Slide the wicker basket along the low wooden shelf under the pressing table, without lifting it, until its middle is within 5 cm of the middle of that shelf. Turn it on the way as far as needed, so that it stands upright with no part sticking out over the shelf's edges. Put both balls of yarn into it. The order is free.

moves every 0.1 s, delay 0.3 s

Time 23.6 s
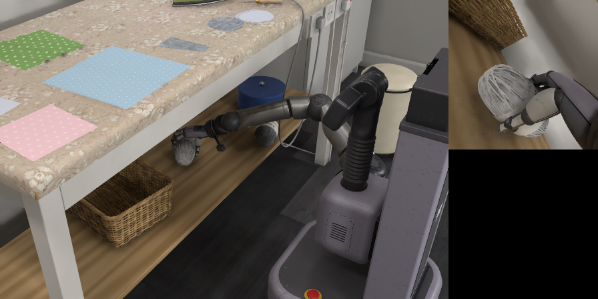C534 R469755626459590514410458507072t513495605i518579606m503581605r489583603e581709617

R492442457501497498500
R488447452501497498500
R482454447502497498500t499510501i500492500m500494499r500497500
R478463443502497498500
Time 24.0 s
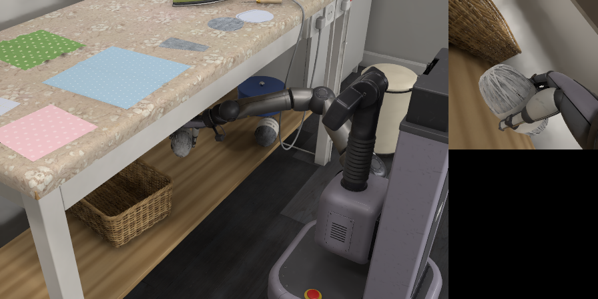C534 R468739617460591514409459505067t513498606i518577605m503579605r489582603e581700613

R474472439502496498500i500492501m500494500r500497500
R471481437502496498500t499509500i500492500r500497500
R468488436501496498500
R466493436501497498500t500510501m501495500r500497500
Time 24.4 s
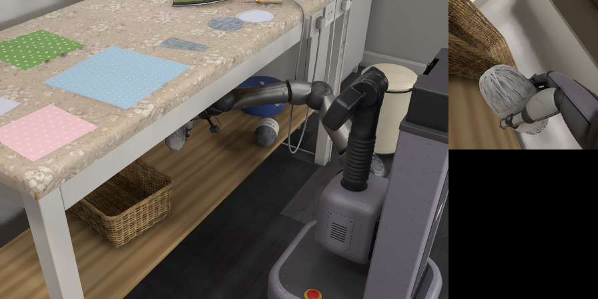C534 R462723599462592514408462501063t513500606i518574605m503577605r489580602e573691604

R466496436501497498500t500511501i499494500
R466497436502497498500
R466497437502497498500t500511500i500494500m500496500r500497500
R468497440502497498500
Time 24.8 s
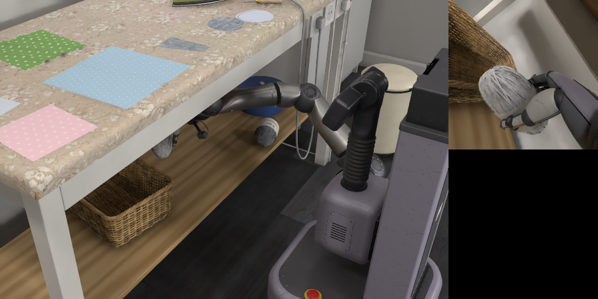C534 R452719580464592514407464497060t513500606i518572605m504575605r489577602e561690592

R473497448501497499500
R479498459501498499500
R487499474t500511500i499493500m500495500r500497500
hold
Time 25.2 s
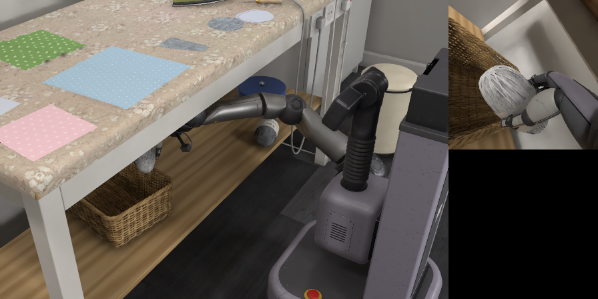C534 R443718563466593515406467493059t513502605i518571605m504574605r489576602e551692580

Rt500512500
Rr500497500
hold
Ri500493499m500496499
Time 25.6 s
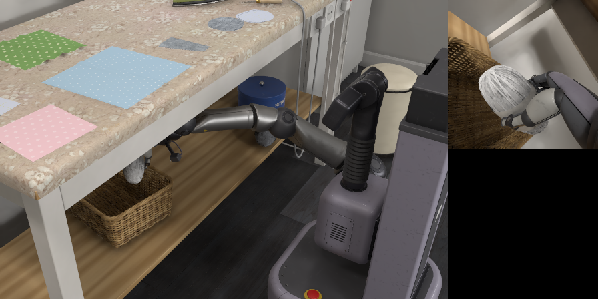C534 R438718552467593515406468492057t513502605i517570606m503572606r489575602e545696570

hold
Rt499513499m500496499
hold
R501498500
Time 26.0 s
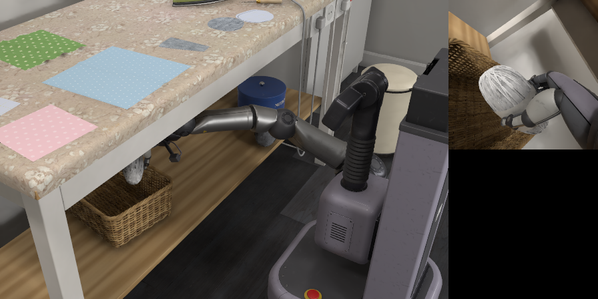C534 R438718552467593515406468492055t513503605i517569606m503572605r489574602e545696569

hold
hold
Rt500514500i500492500m500494500r501497500
hold
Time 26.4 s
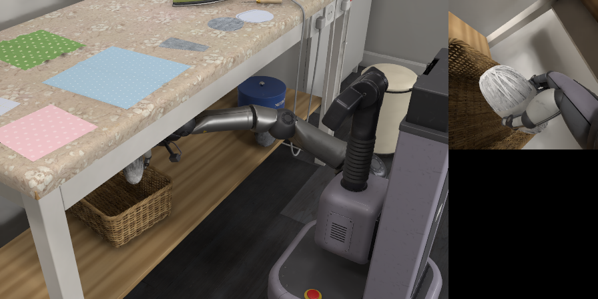C534 R438718552467593515406467492054t513504605i517569605m503571605r489574602e545696569

R500499500
hold
R500505500
R499517500500500499500
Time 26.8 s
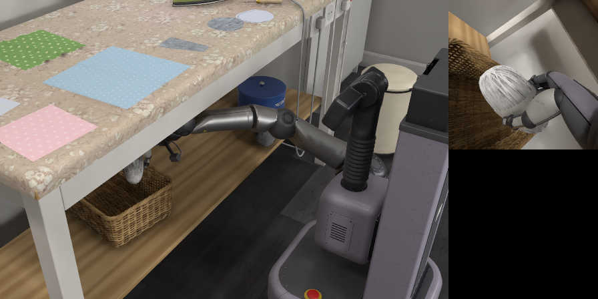C534 R438718552467593515406467492053t513504605i517568606m503570605r490573602e545696569

R498530500500500498500
R497540500500500497500
R496544499
R496547499500500497500
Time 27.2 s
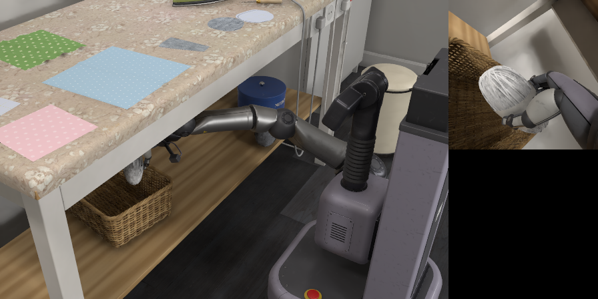C534 R438719552467593515406468492052t513504605i517567606m503569605r490572602e545697570

R496548499
R496549500500500497500
R497545500500500497500t500514499i500493499m501495499r500498500
R497540500
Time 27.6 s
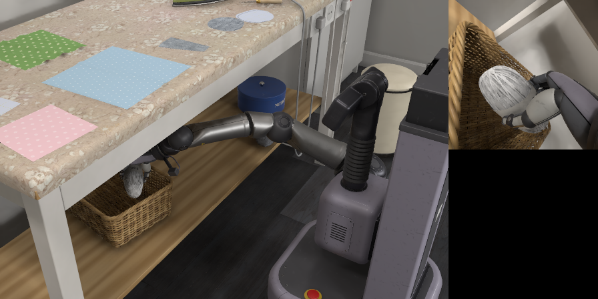C534 R436732552469594515405470492051t513505605i517567606m503569605r490572602e543701571

R498530500500500498500
R499518499
R500508499
hold
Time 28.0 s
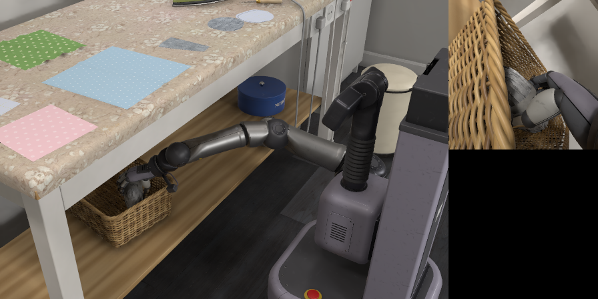C534 R435747552472595515404473492050t513505605i517567605m504569605r490572603e541707571

hold
hold
hold
R500499500t500507500i500497500m500498500r500499500
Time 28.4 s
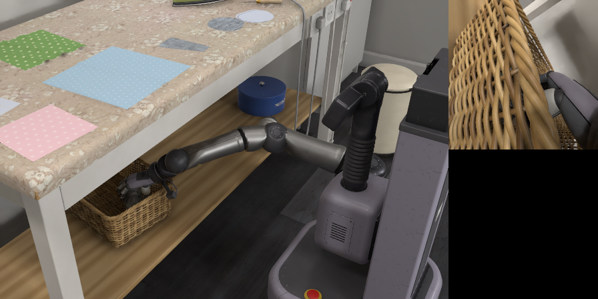C534 R435752552473595515404474492050t513505605i518566605m504569605r490572603e540709571

Rt500499500i500500501m500500501r500501500
Rt500498500i500502500m500502500r500502500
Rt500498500i500503500m500503500r500503500
Rt500497500i500504499m500504499r500504500
Rt500493500i500511500m500509500r500508500
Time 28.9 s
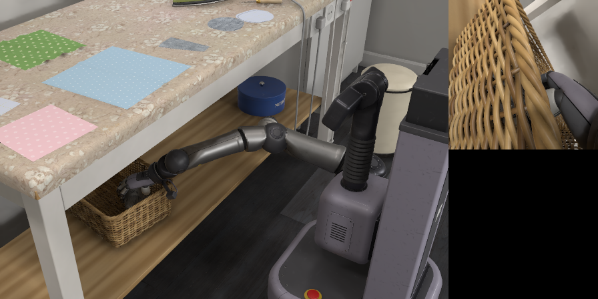C534 R435752552473595515404474492052t513504605i518567606m504570606r490572603e540709571

Rt499486498i500515500m500516500r500512500
Rt499482494i500523495m500520497r500516497
Rt500486494i500516494m500516496r500515496
Rt500492496r500510496
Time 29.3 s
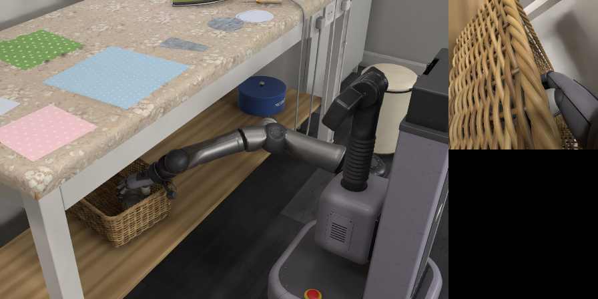C534 R435752552473595515404474492067t513497605i518577606m504577606r490579603e540709571

hold
hold
R504493498498499500500t500501501
R509483495495497499500
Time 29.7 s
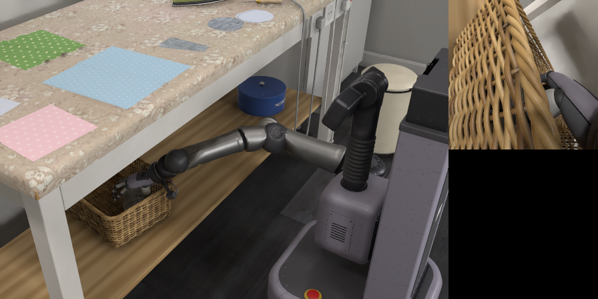C534 R435752552473595515404474492081t513481599i518593603m504596602r490596599e540709571

R519475494492496499500
R529474497492496498500t500501500i500503498
R537480503494498499500i500503498
R541487509i500503498e531466532
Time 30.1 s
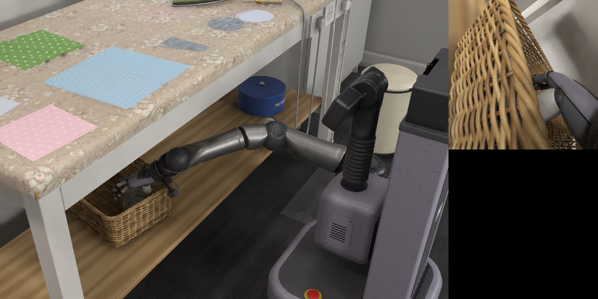C534 R436750552474596512404474491081t513482600i518593603m504596602r490597598e541708572

R544494516500500500500i500503498
R546498522i500503498
R546500528502501500500i500503497
R545500533
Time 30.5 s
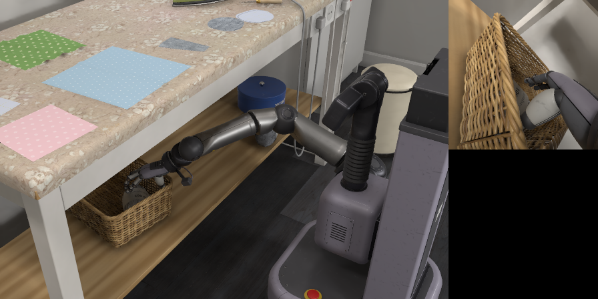C534 R447744552474596505404474490081t513483600i517593603m504596602r490597598e548699581

R542500537502501500500t500497499
R539501541502501500500
R535501545502501500500t499496498
R530500548502501501500
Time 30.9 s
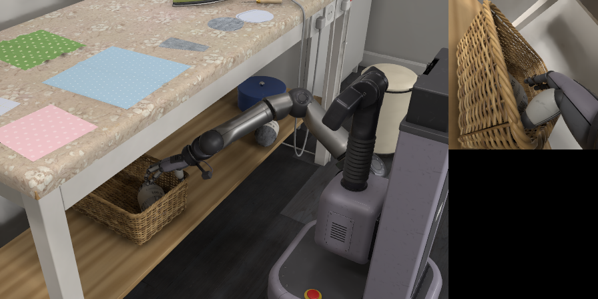C534 R461744561473596507404474490081t513485600i517593603m504596602r490597598e559691591

R526500550502501501500
R522500552502501501500
R519500553503501500500
R516500555503501500500
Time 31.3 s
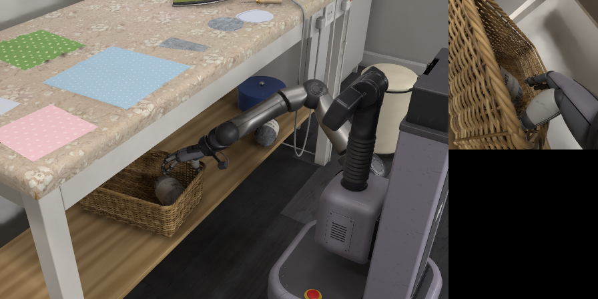C534 R472744577472596510404473491081t514483600i517593603m504596602r490597598e574689602

R513500555t497497499
R511500556502501501500
R508500551502501501500
R506500543t496498498
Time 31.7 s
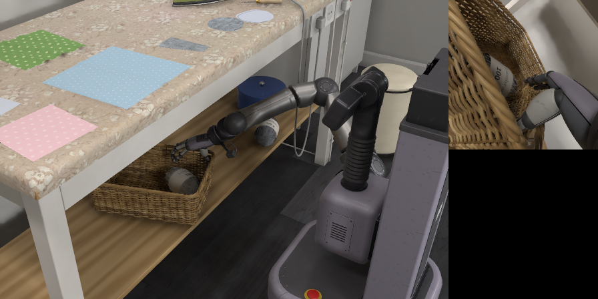C534 R477744592472595512404473491081t515483600i517593603m504596602r490597598e581690607

R504499531t495498498
R502499518i500503498
Rt500499500i500503498
R500499503t499500500r498499501
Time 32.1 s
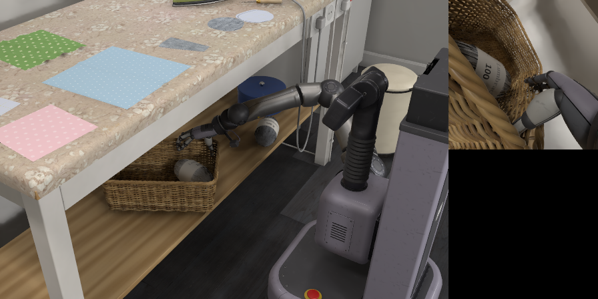C534 R480744608472595514404472492081t512481599i517593603m504596602r491597598e587696613

Rt501501500
Rt501502501i501503498
Ri501503498r498499500
R500499500500501500500i500503498r498499500
